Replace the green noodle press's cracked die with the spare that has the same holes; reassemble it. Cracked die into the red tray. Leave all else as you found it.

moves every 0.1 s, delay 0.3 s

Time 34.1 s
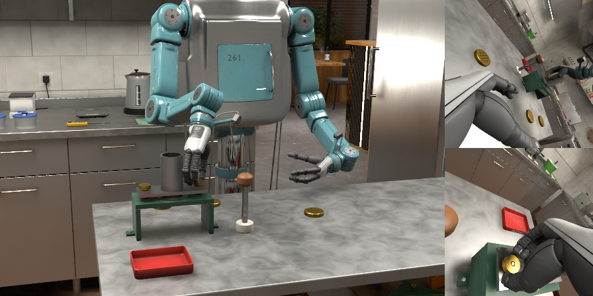C514 R483606598500600500465500406037t515521624i521573625m504574625e452576680 L555616673401487499503469595096t515512623i521394624m504394625e579581754

Rt500505500i500496500m500496500
Rt499500500i500496500m500496500
Ri500501500m500496500
Rm500496500
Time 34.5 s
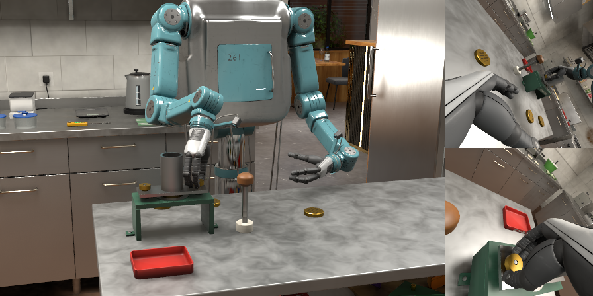C514 R483608598500600500466500406028t515525625i521568625m504568625e452576681 L555616673401487499503469595096t515512623i521394624m504394625e579581754

R500500500500496500500m500496501
R500500500500479500500t500509498i500495499m500499499
R500501500500461500500t502525493i499485496m500494497
R499501500500451499500t504535486i499478492m500490494e450488494
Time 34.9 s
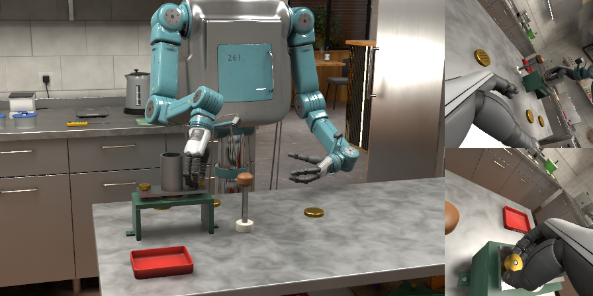C514 R483608598500600500466500406026t515524625i521568625m504564625e452576681 L555616673401487499503469595096t515512623i521394624m504394625e579581754

R499500499500449499500t503537484i499478491m500488495
R499500499500449499500t503539481i499475489m501487494
R500500499500449500500t503540480i498473488
R500500500500449500500
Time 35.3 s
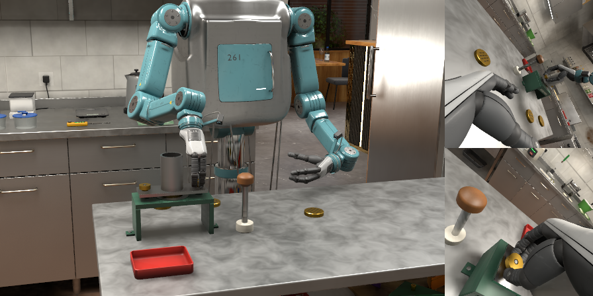C514 R483608598500600500521500402020t517529624i521565625m504562624e439574680 L555616673401487499503469595096t515512623i521394624m504394625e579581754

R501499500500452499500i495474489e494479474
R501499501501469499500t508535483i493476490
R501499501500488499500t512534484i494474489
Rt512537482i501471488
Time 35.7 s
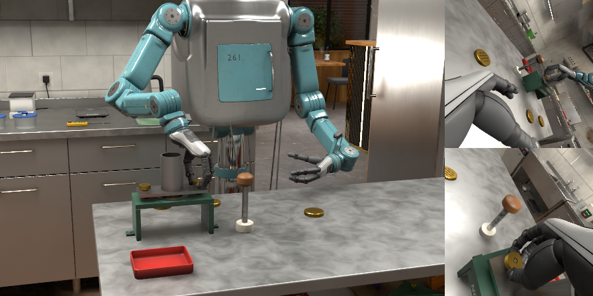C514 R483608598499600500576501435017t512531623i527564625m504562624e424564671 L555616673401487499503469595096t515512623i521394624m504394625e579581754

Ri497471487
Rt509528488i494476490m500494497
R502500502501499500500t502510497i501490497m500498499
R502500503501497500500t499500500i502499500m500501500
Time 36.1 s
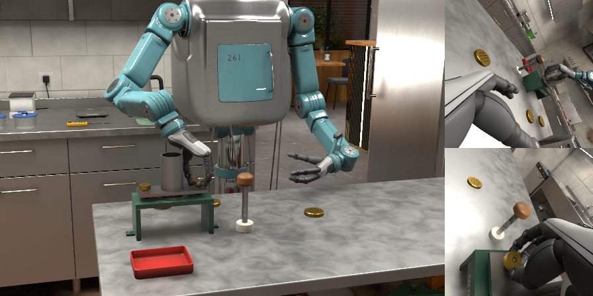C514 R483608597500600499591499458015t511532623i523566625m504558623e425561667 L555616673401487499503469595096t515512623i521394624m504394625e579581754

R502500503500496501500t499499500i502501500m500502500
R501500503500496501500t500499500i502501500m500502500
R501500502500496500500t500498500i501502500m501503500
R502500502500500500500t501494500i500505500m501507501
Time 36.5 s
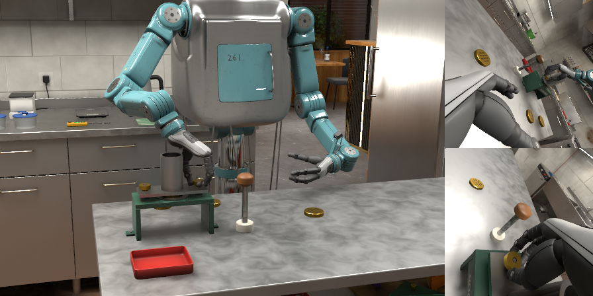C514 R483608597501600500591499460017t511531623i525566626m504559623e425560667 L555616673401487499503469595096t515512623i521394624m504394625e579581754

R502500502501515500500t503487500i497511499m501515501
R501500502500530500500t503488501i496509500m501519502
R503499501497528501500t503492501i496505500m500513501
R506499501494519502500i497501500m500504501
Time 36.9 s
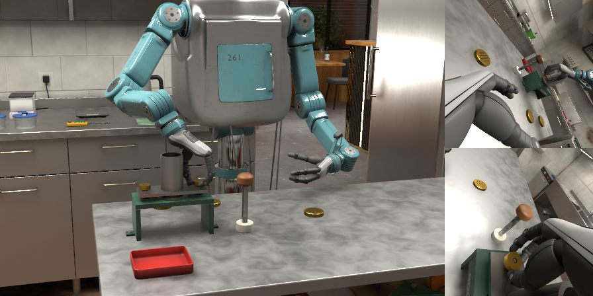C514 R483608597500600499593500463023t511528623i527569626m504563623e425560666 L555616673401487499503469595096t515512623i521394624m504394625e579581754

R503499497492514503500
R498499493492512503500t501500500i498500500
R495499488492512503500i499500500
R495499485493511503500
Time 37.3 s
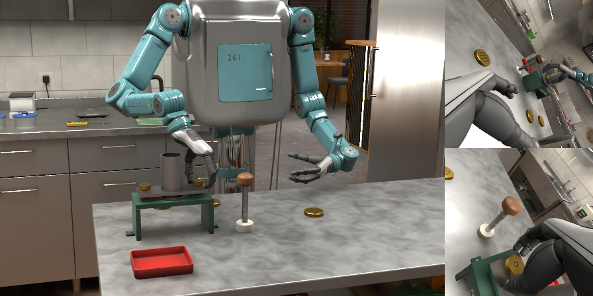C514 R485607598497600495573498431046t514516624i522577625m505579625e424564672 L555616673401487499503469595096t515512623i521394624m504394625e579581754

R501500484495507502500
R507500484
R514500487
R519499491
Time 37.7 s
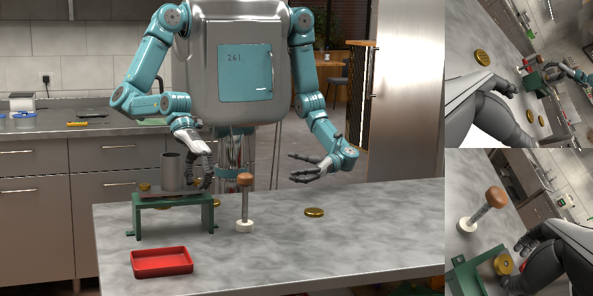C514 R483607592492599485561493421046t515517624i521577625m505578625e427567675 L555616673401487499503469595096t515512623i521394624m504394625e579581754

R522499500
R521500510t505503500
R513501519t507501501
R502502524t508497501
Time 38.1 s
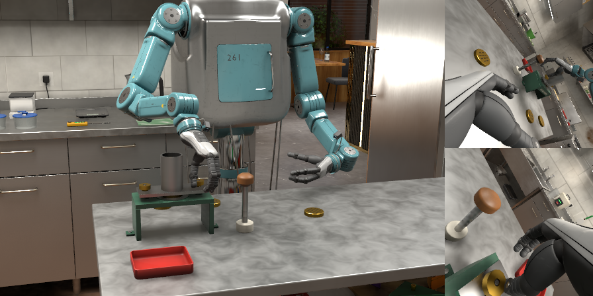C514 R487607587491598484560493420048t511514624i521577625m505578625e433567671 L554616673401487499503469595096t515512623i521394624m504394625e579581754

R489502520t506494501
R481502513t503492501
R478502502t499492501
R479501491t495492501
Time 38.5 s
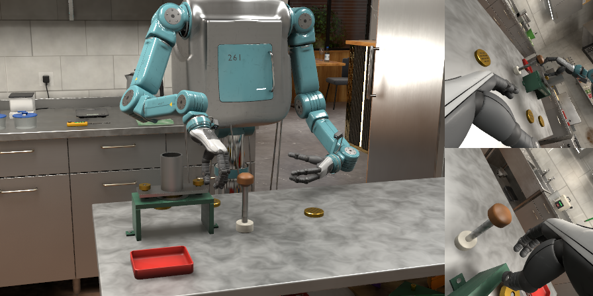C514 R493606594492598484560492421040t518522624i521577625m505578625e435569673 L555617673401487499503469595096t515512623i521394624m504394625e579581754

R486500482t492495500
R496500478t491500500
R508500481t492505499
R518499488t496507499
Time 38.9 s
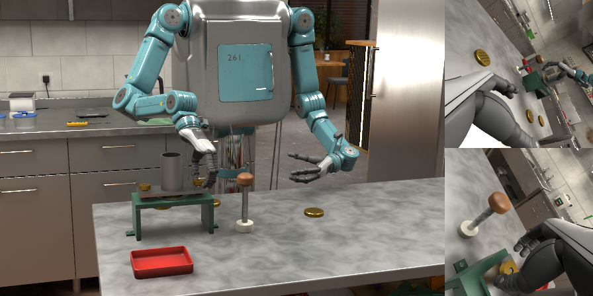C514 R485607594491598484560493420052t522510625i521577625m505578625e429569676 L555616673401487499503469595096t515512623i521394624m504394625e579581754

R521499500t499507499
R520499510t503507500
R513501519t507505500
R503502523t509500501
